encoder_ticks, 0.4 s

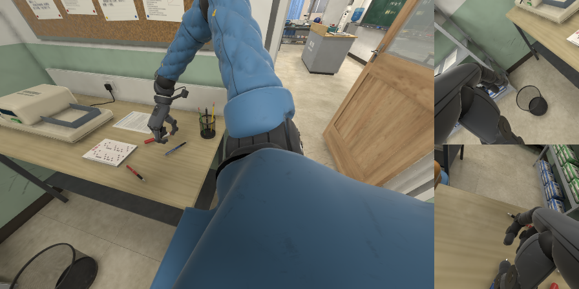R joints -20 135 -17 96 -2 53 80, 419 -463 107, -19 -10 -98, 37 92 -17, 13, tips 17 26 108, 26 67 109, 6 44 75, -13 40 67. L joints 119 8 -83 100 -106 97 -91, 496 -46 283, 0 0 -100, -100 0 0, 96, tips 17 13 122, 29 -106 123, 6 -107 125, -18 -107 121. Torso joints 282. Camera 109 -81 489, 20 -71 -68, -96 -28 0
1817,3588,1855,3139,2021,2648,2955,13,17,26,108,26,67,109,6,44,75,-13,40,67,3397,2142,1100,3182,841,3149,1017,96,17,13,122,29,-106,123,6,-107,125,-18,-107,121,282

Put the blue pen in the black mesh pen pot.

1699,3581,1978,3043,1936,2766,2892,13,17,26,108,26,67,109,6,44,74,-13,40,66,3399,2142,1101,3182,842,3150,1017,96,17,13,122,29,-106,123,6,-107,125,-18,-107,121,281
